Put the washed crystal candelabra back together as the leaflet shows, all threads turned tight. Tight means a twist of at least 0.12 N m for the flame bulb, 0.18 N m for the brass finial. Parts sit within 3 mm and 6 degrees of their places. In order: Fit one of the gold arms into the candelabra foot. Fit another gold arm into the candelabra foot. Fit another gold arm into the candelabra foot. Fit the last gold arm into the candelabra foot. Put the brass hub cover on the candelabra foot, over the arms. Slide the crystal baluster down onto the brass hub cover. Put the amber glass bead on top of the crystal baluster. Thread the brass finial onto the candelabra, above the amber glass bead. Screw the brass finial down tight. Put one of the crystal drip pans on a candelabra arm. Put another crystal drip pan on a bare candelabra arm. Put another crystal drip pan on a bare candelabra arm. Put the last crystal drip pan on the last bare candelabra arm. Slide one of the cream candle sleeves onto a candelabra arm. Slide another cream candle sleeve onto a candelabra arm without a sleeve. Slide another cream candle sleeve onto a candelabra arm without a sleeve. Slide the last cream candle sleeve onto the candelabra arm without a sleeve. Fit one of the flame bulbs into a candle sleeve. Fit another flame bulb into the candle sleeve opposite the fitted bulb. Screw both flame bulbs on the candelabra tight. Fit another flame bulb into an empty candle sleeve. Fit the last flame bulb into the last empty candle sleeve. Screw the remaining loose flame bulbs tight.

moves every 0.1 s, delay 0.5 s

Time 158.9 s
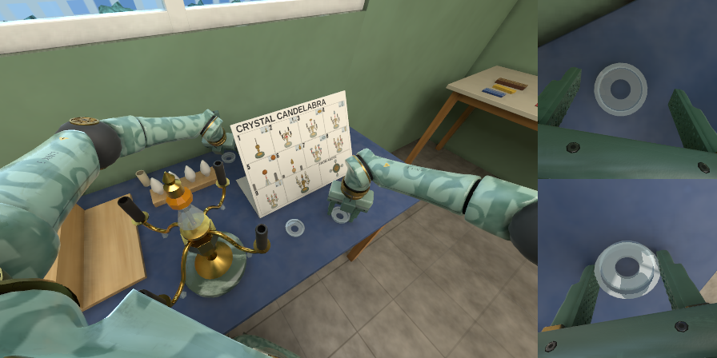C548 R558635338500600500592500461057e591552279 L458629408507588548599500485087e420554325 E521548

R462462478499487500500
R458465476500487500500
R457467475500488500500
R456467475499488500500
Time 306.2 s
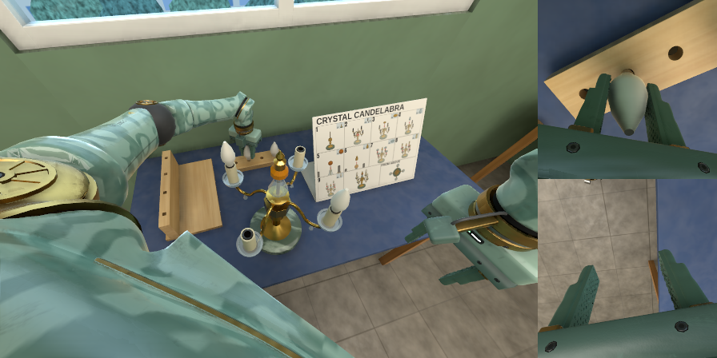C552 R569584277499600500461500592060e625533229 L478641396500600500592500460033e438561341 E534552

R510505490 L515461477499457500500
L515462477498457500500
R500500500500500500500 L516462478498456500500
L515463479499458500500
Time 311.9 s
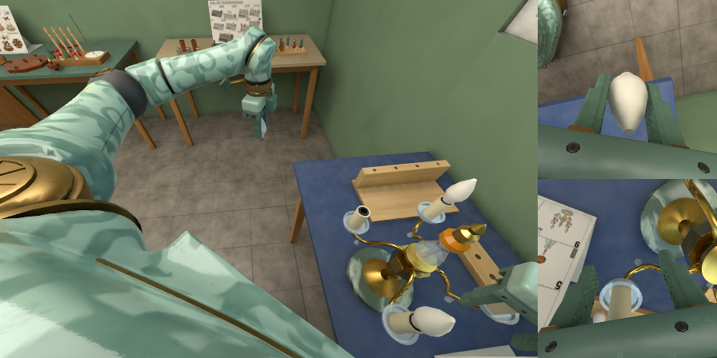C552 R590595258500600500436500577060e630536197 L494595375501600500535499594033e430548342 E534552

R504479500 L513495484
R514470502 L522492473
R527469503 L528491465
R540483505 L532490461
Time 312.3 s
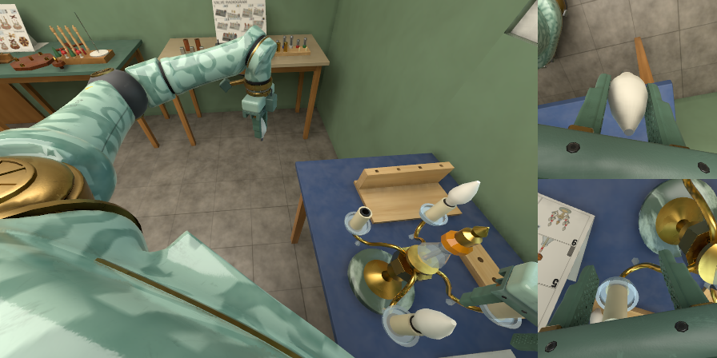C552 R590595258500600500436500577060e630536197 L494595374500600500535500594033e430548342 E534552

R548500507 L533489460
R551512507 L533489460
R550517507 L532489461
R550519507 L533489460
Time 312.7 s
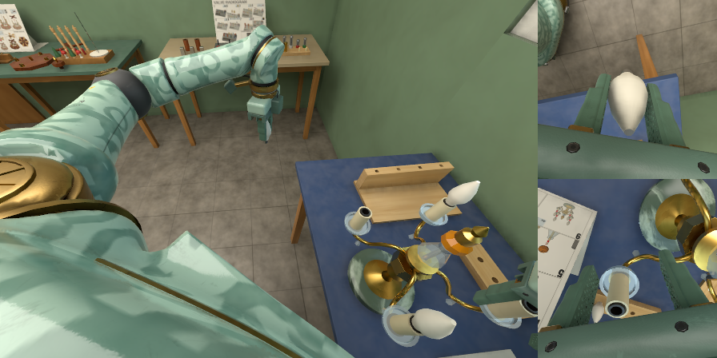C552 R593588258500600500436500577060e630533196 L499594368501600501534499594033e433548343 E534552

R550519507 L533489460499500500500e536491502
R551520507500499499500 L533489460e539491500
R550521507 L532489461
R547525507 L532489460500500500500e541491495
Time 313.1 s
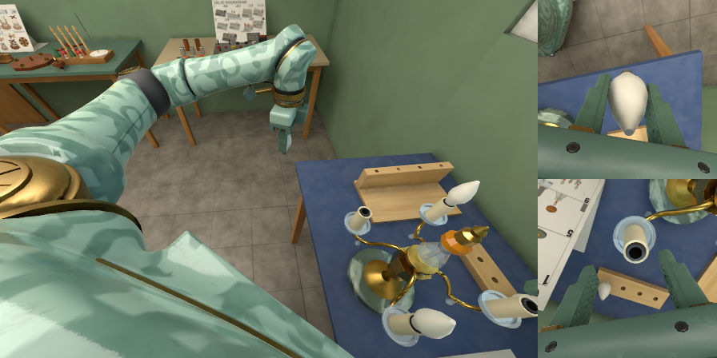C552 R611586261499600500436499577060e629532191 L513589352501600501534499594033e442548345 E534552

R544529507 L532489460e542489492
R539537505 L533489460
R533543504 L533490460499500500500
R523547503 L532491461
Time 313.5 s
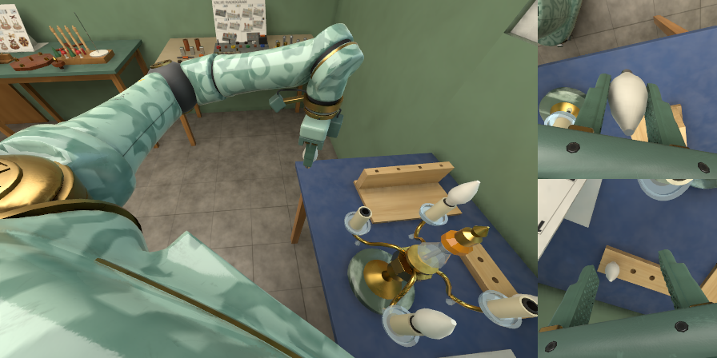C552 R632593264499600500436499577060e630534192 L527585336500600501534499594033e458545346 E534552

R515547503 L530493464
R508540502 L521501474
R503527501 L511509487
R500515501 L503510495
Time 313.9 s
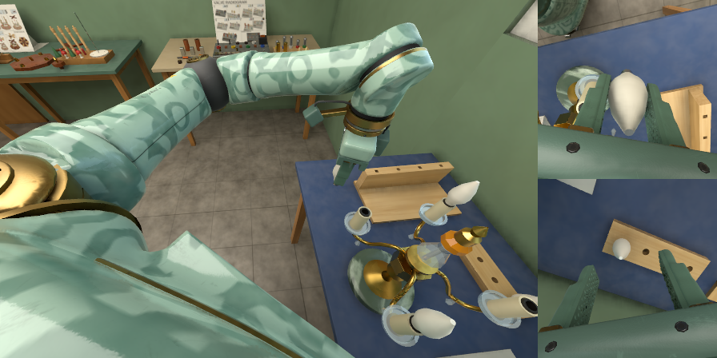C552 R651606267499600500435500576060e630538199 L541581319500600501534499594033e476542343 E534552

R499507500 L500505498
L500501499
hold
R500500500 L500500500
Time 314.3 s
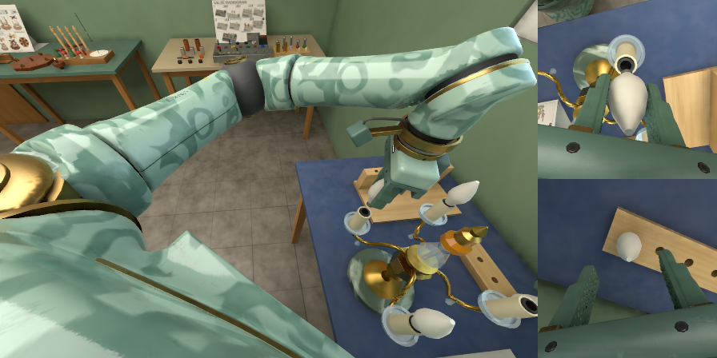C552 R658624268499600500435500576060e629547206 L553579305500600500534500594033e491541336 E534552

hold
hold
hold
hold
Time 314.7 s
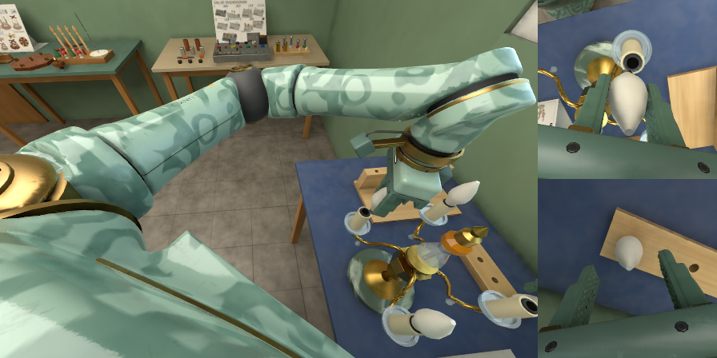C552 R658629268500600500435500576060e629549206 L555582304500600500534500594033e492543335 E534552

hold
R499499501
hold
hold
hold
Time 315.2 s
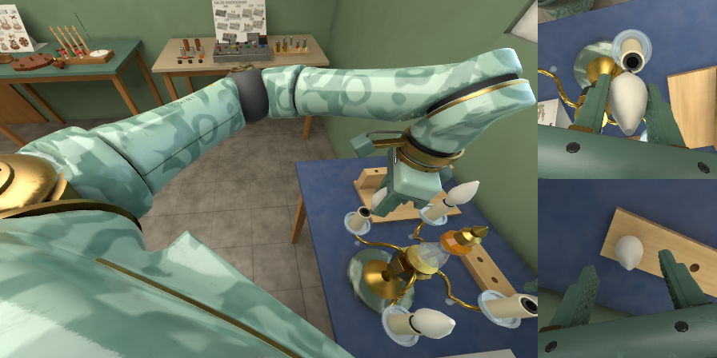C552 R658629268500600500435500576060e629549207 L555582304500600500534500594033e492543335 E534552

L496501503
L493503505
L493504505
L496503502
hold
L500501500
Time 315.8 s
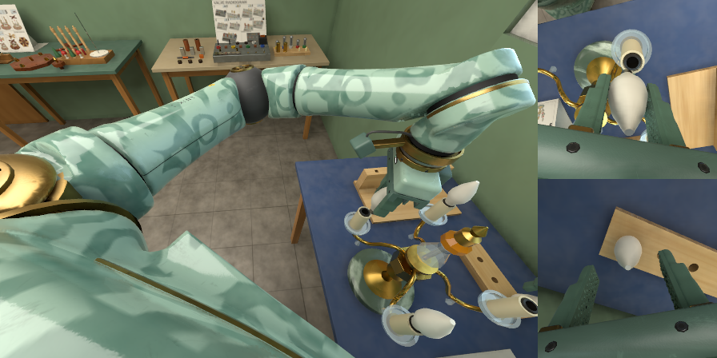C552 R658629269500600500435500576060e629549207 L555582304500600500534500594033e492543335 E534552

hold
hold
hold
L499500499
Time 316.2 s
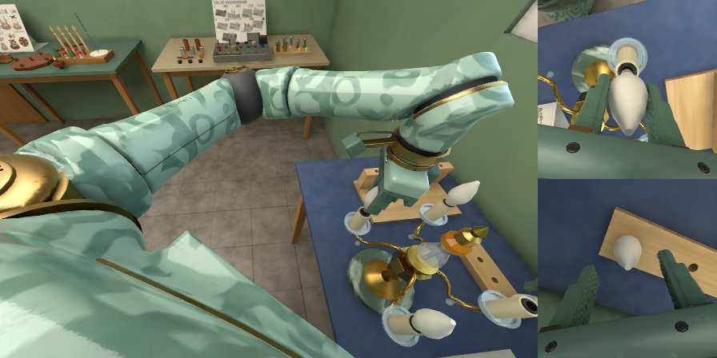C552 R658629269500600500435500576060e629549207 L553583306500600500534500594033e490544336 E534552

L499502500
L499504500
L499505500
L500505499
L500503500
hold
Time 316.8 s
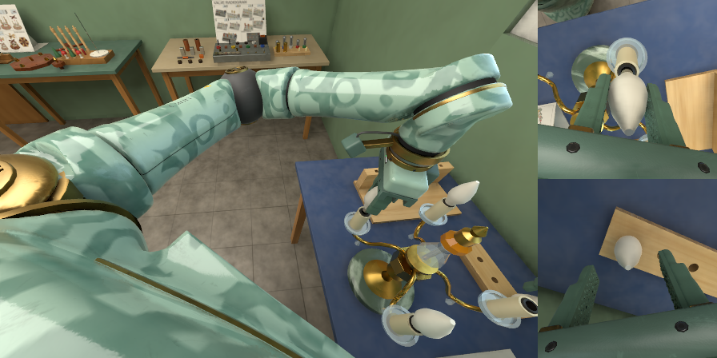C552 R658629269500600500435500576060e629549207 L553584306500600500534500594033e490544336 E534552

hold
hold
R502508501 L499499499500522500500
R504518503 L499500499501545500500
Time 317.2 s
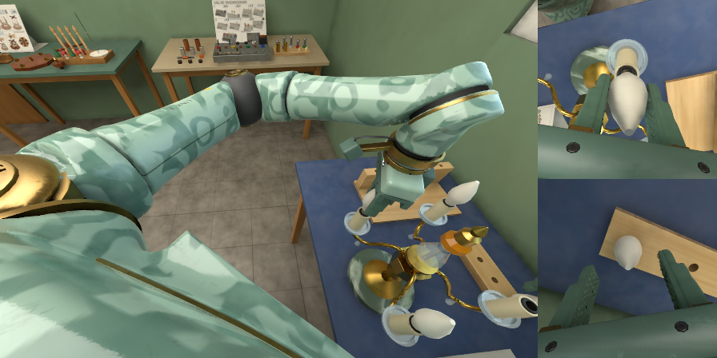C552 R658629269500600500435500576060e629549207 L553586306500600500534500594033e489546336 E534552

R503526503 L499500500501556500500
R501528501 L499500500501557500500
R500527499 L500500500501557500500
R500523500 L500500499501556500500
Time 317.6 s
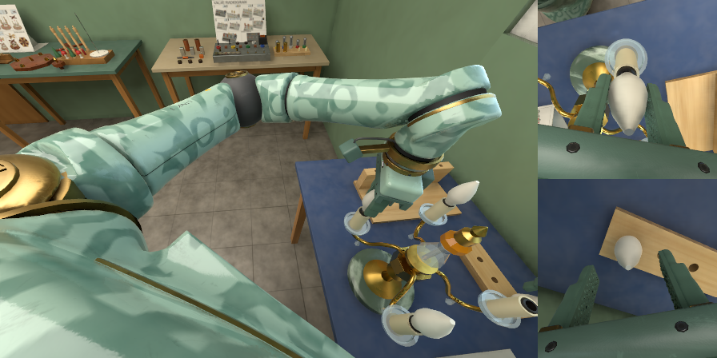C552 R658629269500600500435500576060e629549207 L553586306501600500536499593033e489546336 E534552

R499514500 L500500499502556500500e499488501
R500505500500500500460 L500500500502557500500
R500499500500500500460 L500500500501557500500
R500499500500500500460 L499501500501557500500
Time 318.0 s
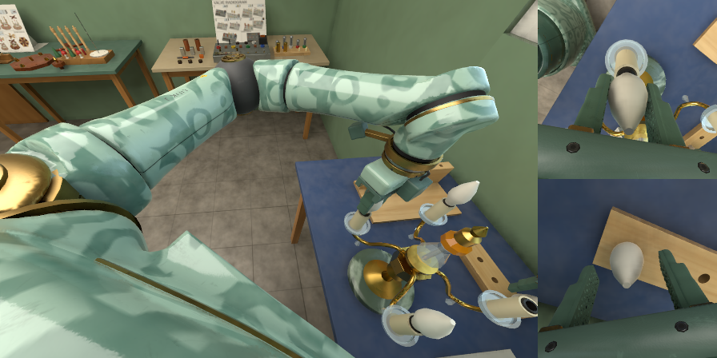C552 R659640269500600500435500576060e627554211 L553586306501600501592498538033e488540337 E534552

R500500500500500500490 L499501499501557500500
R500500500500500500490 L500501499502556500500
R500499500500500500490 L500501500502556500500
R500497499 L500501500502557500500
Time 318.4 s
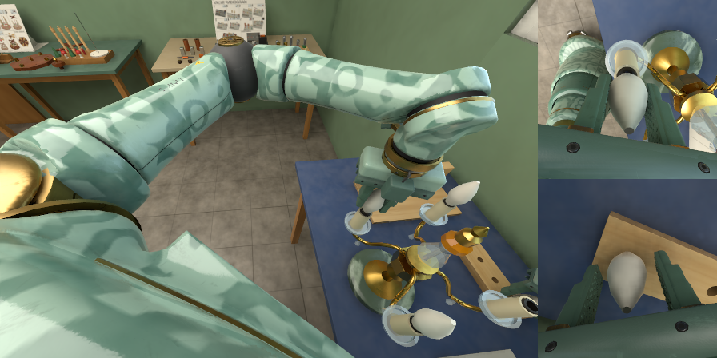C552 R659645269500600500435500576037e626558214 L553586306502600501591498459033e488534338 E534552

R500489499 L500501500502556500500
R500480500500498500500 L500501500502557500500
R498472500500489500500 L500501499502557500500
R495468499500478500500 L501501499502557499500e502494498
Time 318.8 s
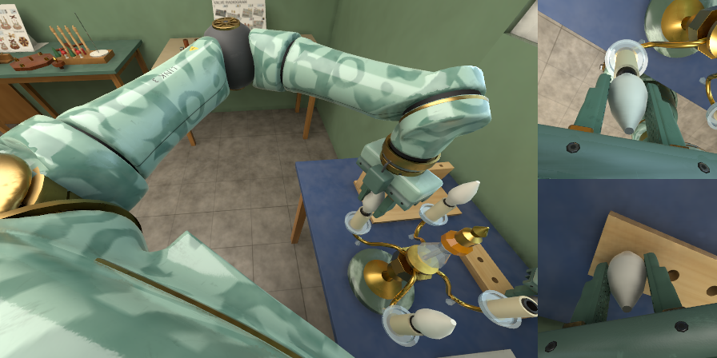C552 R659645269500600500435500576033e626558214 L553586306504600499532498405033e487529338 E534552

R489468498500467500500 L501501499502557499500
R483471498500461501500 L501501500502556499500
R478472498500458501500 L501501500501557499500
R476472498499459501500 L501500500501556499500
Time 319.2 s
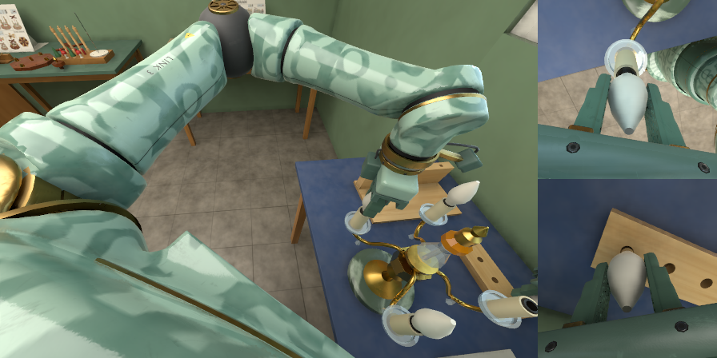C552 R659639270500600500433500575033e627555212 L552586306503600498453499412033e487524338 E534552

R474472498499458501500e502480488 L501500499501557499500
R475473498500458501500 L501500499501556499500
R474473498500457501500 L501500499501557499500
R475473498499458500500 L501500499500553499500
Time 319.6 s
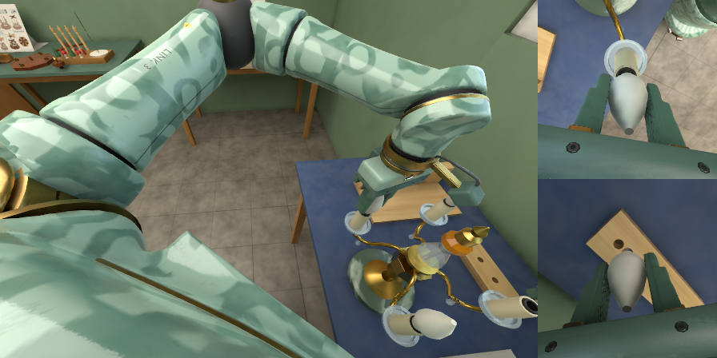C552 R654626269500600500406500535033e629547206 L552586306501600498403501474033e487520336 E534552

R475473498499458500500 L501500499500533499500
R475472499499458501500 L501500499500513499500
R475472498500457501500
R475473498500458501500
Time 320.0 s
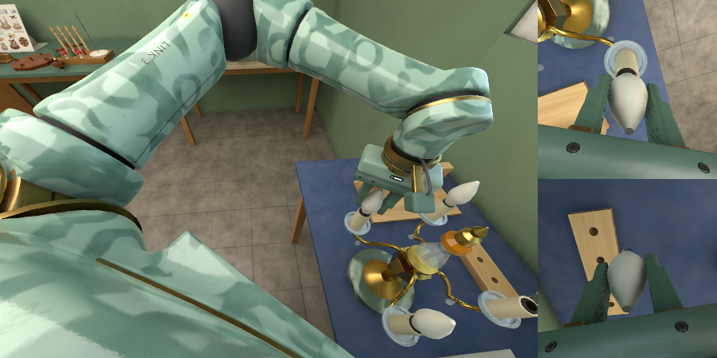C552 R644615268500600501403500474033e630540200 L552587306500600499416501554033e488517335 E534552

R474473498499458500500
R474472498499458500500
R475473499499458501500
R475472498499457501500
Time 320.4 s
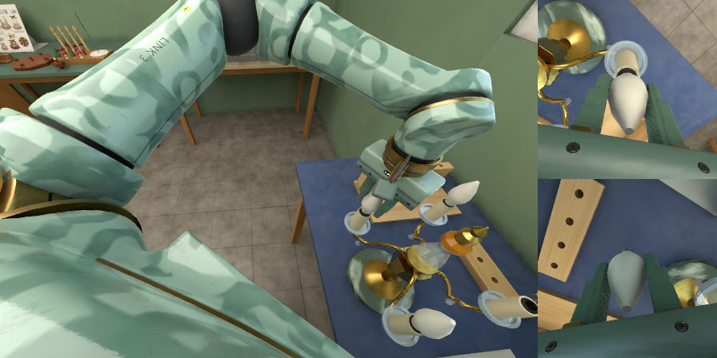C552 R633603268500600500435501424033e630534196 L553587306499600500444500583033e489515334 E534552

R475472498500457500500e498483502 Le499501500
R475474498500458500500
R478480499499459501500
R482488499499461501500
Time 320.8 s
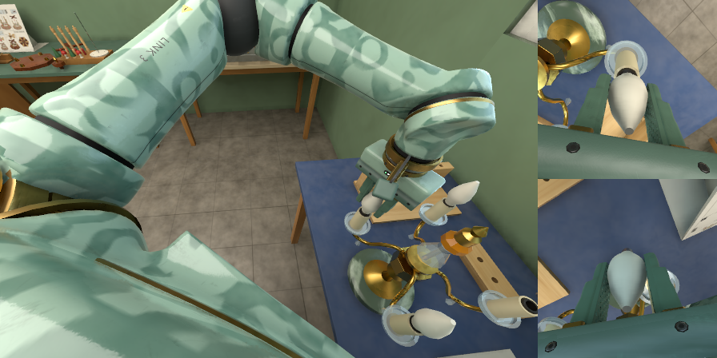C552 R623592267501600500491501400033e630529195 L553587306500600500444500583033e489515334 E534552

R489497499500469500500
R495505499500479500500
R498506499500488500500
R499504500500494500500
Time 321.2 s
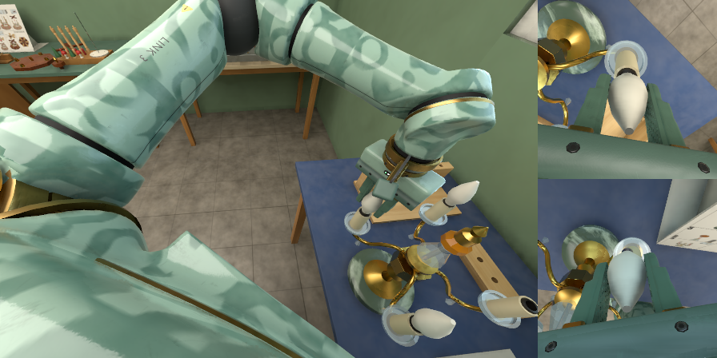C552 R613581266501600501551500414033e629523195 L553587306500600500444500583033e489514334 E534552

hold
hold
hold
hold
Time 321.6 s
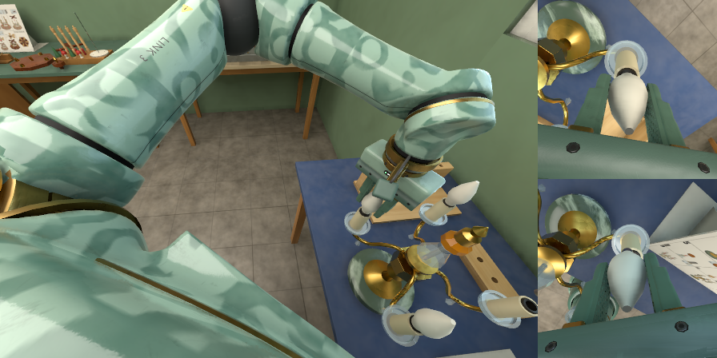C552 R608580266500600500580500440033e629521196 L553587306500600500444500583033e489514334 E534552

hold
R498501494
R495503489500500501500
R495504489
R497504493
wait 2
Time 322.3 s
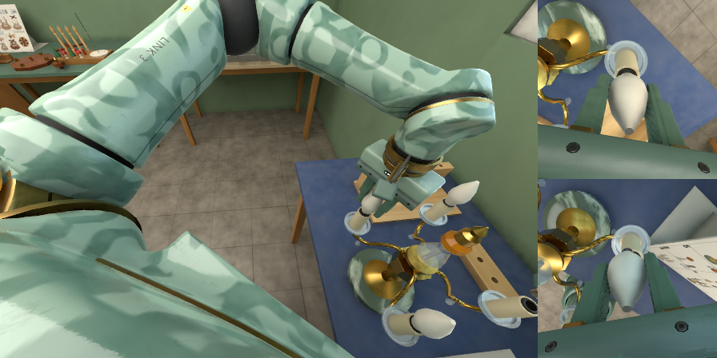C552 R608581266500600500582500443033e629521196 L553587306500600500444500583033e489514334 E534552

hold
hold
hold
hold
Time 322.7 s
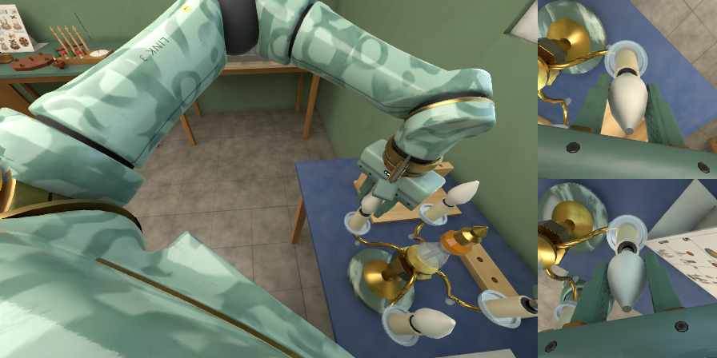C552 R607583262499600500582501443033e629523193 L553587306500600500444500583033e489514334 E534552

R501500499
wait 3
R499500500
R499501500
R499503500
R500504500
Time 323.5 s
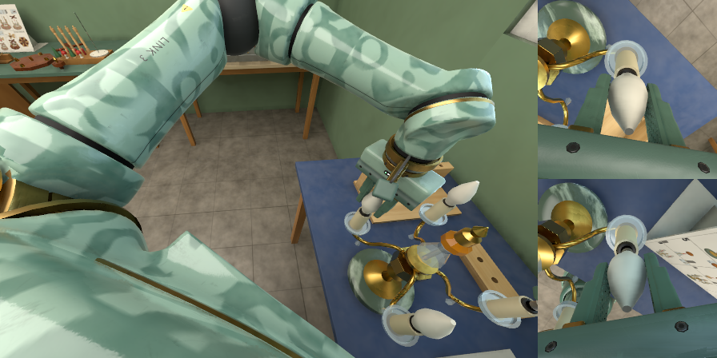C552 R607583262499600500582501443033e629523193 L553587306500600500444500583033e489514334 E534552

R500505500
R500505499
R500504499
hold
hold
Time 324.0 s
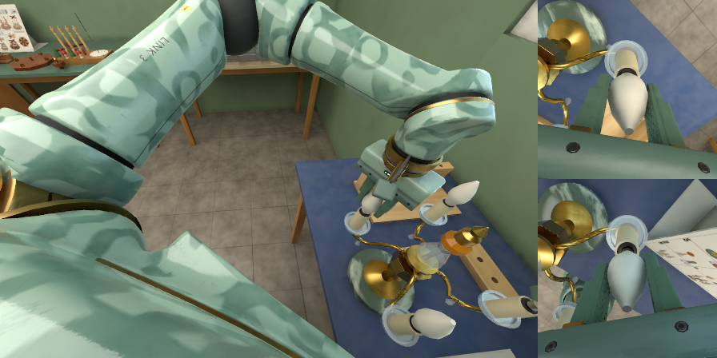C552 R607584262499600500582501443033e629523193 L553587306500600500444500583033e489514334 E534552

R499501500499523500500
R499501500499546500500 L501501500499500499512
R499502500499557500500
R500502500499557501500
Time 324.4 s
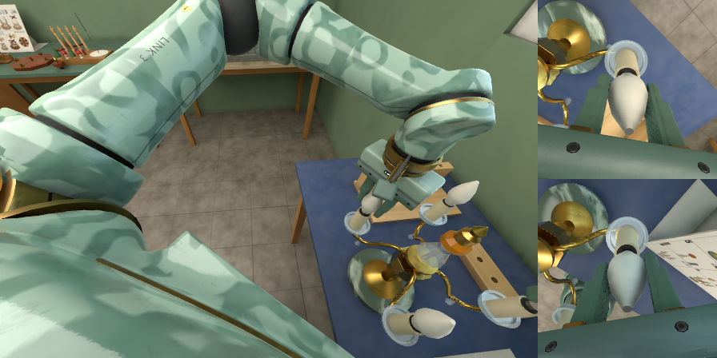C552 R607585262499600501582502443033e629524193 L553587306500600500444500583033e489514334 E534552

R500501499499558501500e501503500
R499501499499559501500 L499499500500496500500
R499500499499559500500 L499499500500477500500
R500500500499557501500 L500499499500457500500
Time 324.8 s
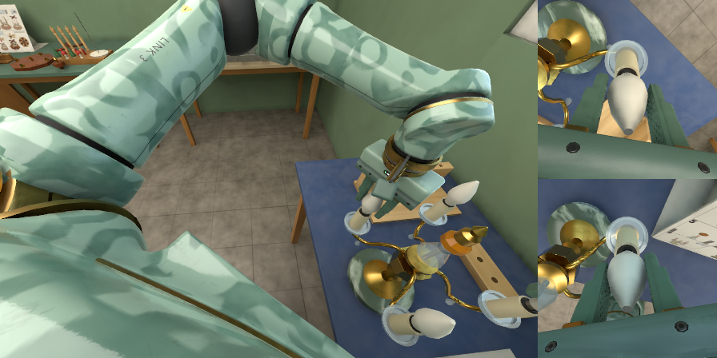C552 R607585262499600501552501415033e629525193 L553587306500600499444501583045e489515334 E534552

R500500500499557501500e500504501 L500499499499447500500e498510504
R500500500499557501500 L499500500499445500500
R500500500499558501500 L499500500499445500500
R500500500500557501500 L500500499499445500500
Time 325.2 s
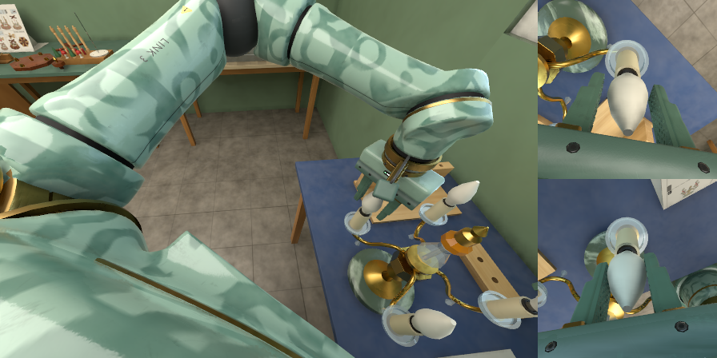C552 R607585262498600501471500404033e629526192 L553587306500600499439501579045e489515334 E534552

R500500499500557501500 L500499499499445500500
R500500499500557501500 L500500500499445500500
R499500499499558501500 L500500500499445500500
R499500499500558501500e499502501 L500500499499445501500
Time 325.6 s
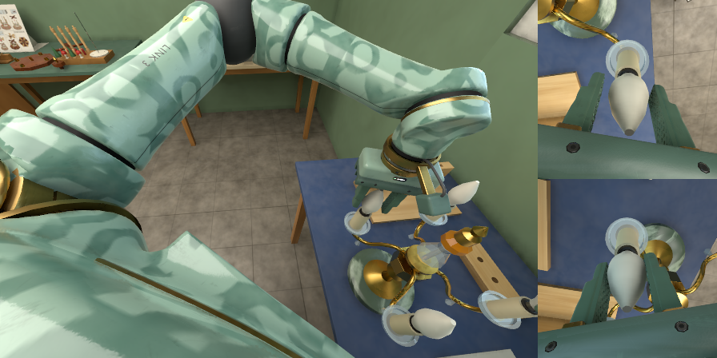C552 R607585262498600501410498457033e629528192 L553587306501600499401502516045e488518336 E534552

R500500500500557501500 L500499499499446501500e500512502
R500500500500558501500 L499499499499444500500
R500500500500558501500 L499500500500444500500
R500500500500557501500 L500500500500445500500
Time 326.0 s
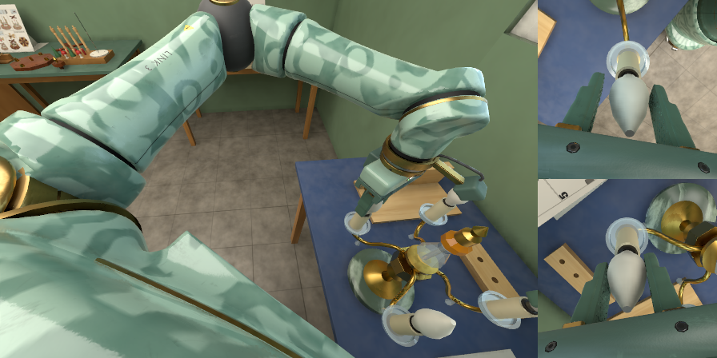C552 R607585262498600502408497538033e630531192 L553587306503600499420501440045e487521337 E534552

R499500499500558502500e500504499 L500500499499445501500
R499500499500558501500 L499500500499445501500
R499500500500558501500 L500499500499445500500
R500500500500558501500 L500500500499445500500
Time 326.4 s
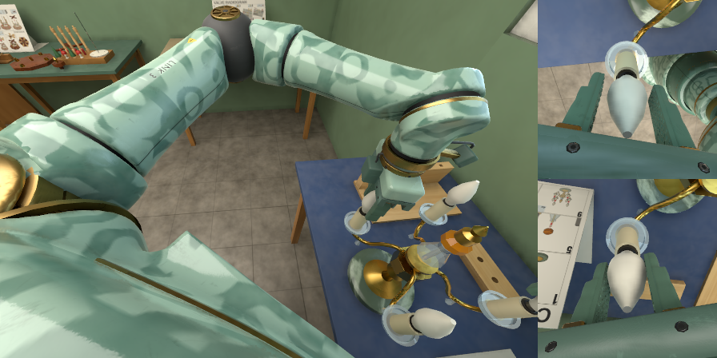C552 R607585262499600502466498594033e630533192 L553587306503600499487500401045e487526338 E534552

R500500500500558501500 L500500500499444500500
R500500500500553501500 L500500500499445501500
R500500500500535500500 L499499500499445501500e503515498
R500500500500514500512 L500500499499445501500
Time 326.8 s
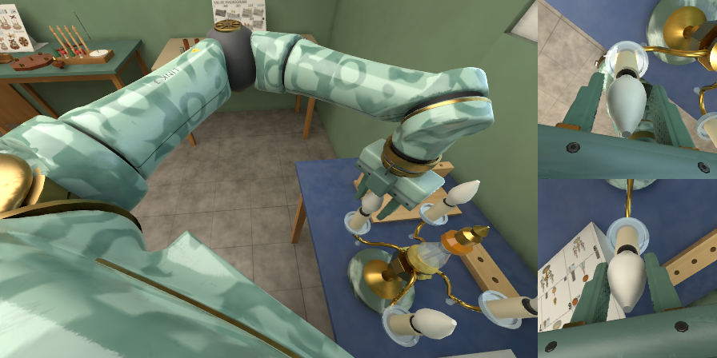C552 R607585262499600502546499589033e630534192 L553586306502600501562499421045e487529338 E534552

L500500500500445501500
L499500500500449501500
L499500500500468500500
R499500499500496499500 L500500499500487500460
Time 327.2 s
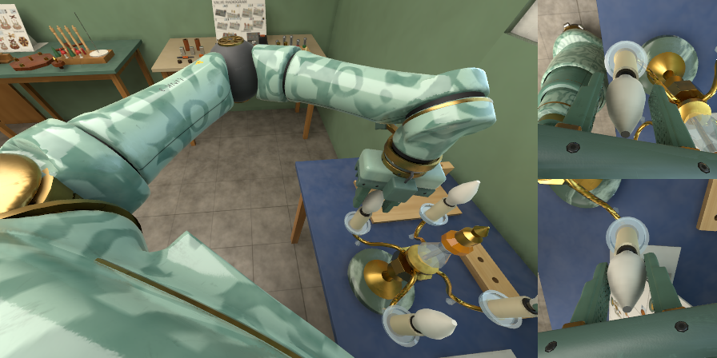C552 R607585262499600502595500530033e630537192 L553586306502600501600498490045e488534338 E534552

R499500499500478499500 L500499499500498500460
R500499500500458499500 L500499499500501500460
R500499500500448500500 L499500500500501500490
R499500500501446500500e500491497 L499500500500504500490
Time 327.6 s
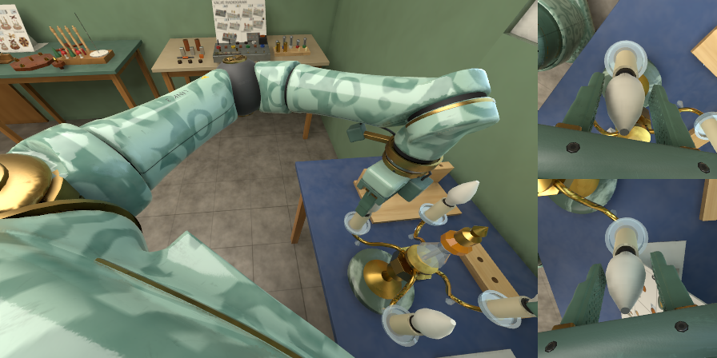C552 R607586262499600502597501525045e630538192 L553587306500600501580499560045e489540337 E534552

R499500500501445499500 L499500500500522500490
R500499500501445499500 L500499500501542500500
R500499500500445499500 L500499500501553500500
R500500500500446499500 L499500500501555500500
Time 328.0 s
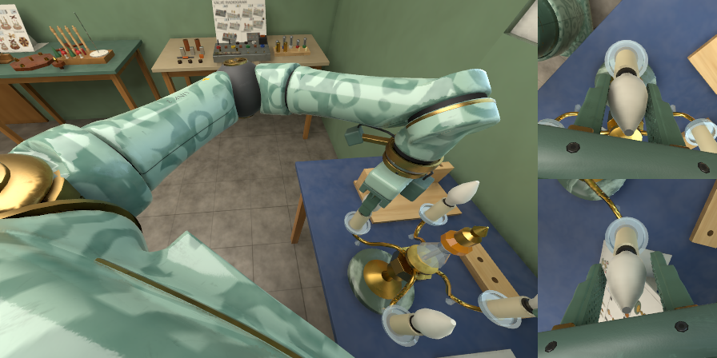C552 R607586262500600502579499561045e630537192 L553587306501600501577499564033e489541337 E534552

R499499500501446499500 L499500499501555500500
R499499500501446500500 L499500500501554500500
R500500500501446500500 L500500500501554500500e499490500
R500500500501446499500 L500500500502555500500
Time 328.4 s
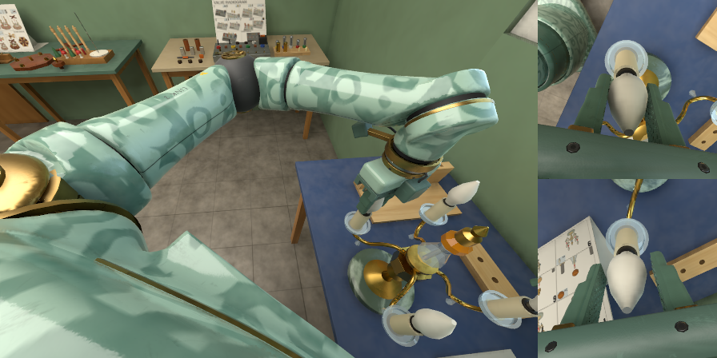C552 R607586262499600502511498599045e630534192 L553587306501600501596498528033e489539337 E534552

R500500500501445499500 L500500500502555500500
R499499499500445499500 L499501499502556500500
R499499499500445499500 L499501500502556500500
R499500500501446499500 L500501500502555500500
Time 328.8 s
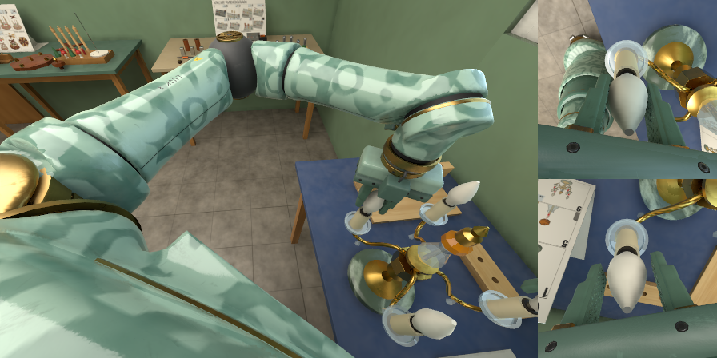C552 R607586262498600502438497578045e630532192 L553587306503600500587498451033e488533338 E534552

R500500500501445500500e500492499 L500500500502555500500
R500500499500445500500 L500500500502555500500
R500499499500445499500 L500501500502555499500
R500499500501445499500 L501501500501555499500
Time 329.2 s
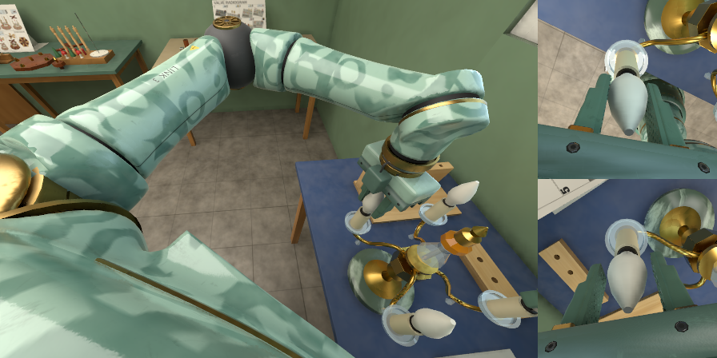C552 R607586262498600501401498511045e630531192 L553587306503600500525499403033e487528338 E534552

R500500500501445500500 L501500500501555499500
R500500499501445500500 L501500500502556499500
R500500499501446499500 L501500500501555499500
R500499499500450499500 L501500500501554499500
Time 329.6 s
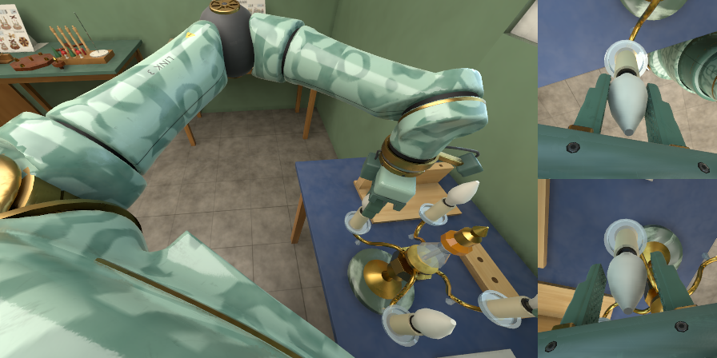C552 R607586262498600500423499436045e629528192 L553587306502600499448500414033e487524337 E534552

R500499500500467499500 L501500499501555499500
R500500500500487500460 L501500499501555498500e502497498
R500500499500498500460 L501500499501555498500
R500500499500500500463 L501500499500552499500
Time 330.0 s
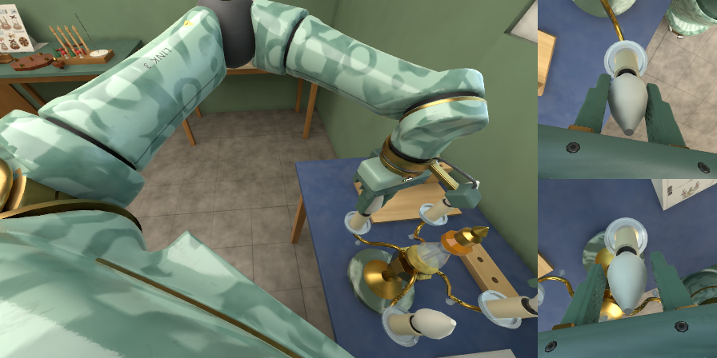C552 R607586262498600501492501400045e629527192 L552587306501600498403501478033e488519336 E534552

L501500499500534499500
hold
hold
L501500499499500499500
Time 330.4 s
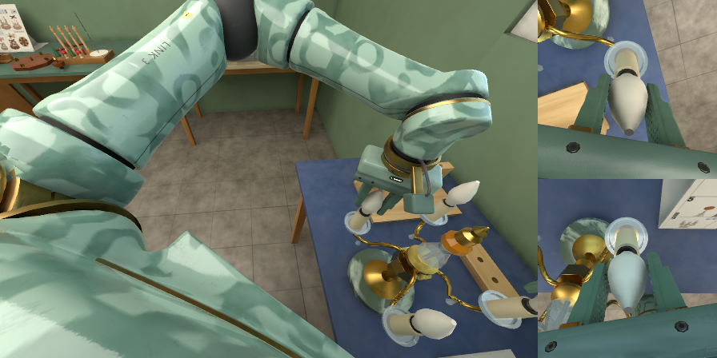C552 R607586262499600500531501405033e629526193 L553587306500600499416500554033e489516335 E534552

hold
hold
R500500500499523500500
R500500500499545501500e501501501 L500500499499499499512
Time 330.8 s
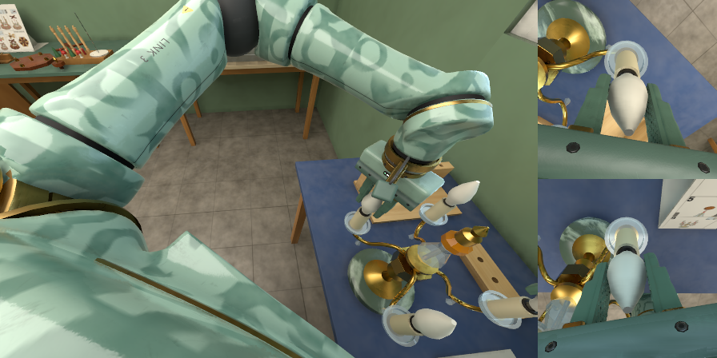C552 R607586262499600501531501405033e629526192 L553587306500600500444500583033e489515334 E534552

R500500500499554501500
R500500500500554500500
R500500500499555500500
R500500499499555501500 L500499500500496500500
R500500499500556501500 L500499500500478500500
R500500499500555500500 L500499499500458500500
